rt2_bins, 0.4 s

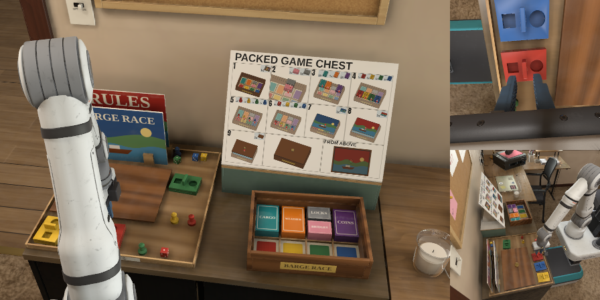R 404 133 84, 0 -1 -100, 100 6 0, 23. Base. Camera -395 -282 1007, 76 12 -64, 15 -99 0

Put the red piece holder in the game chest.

0 128 128 107 129 129 128 201 128 128 128
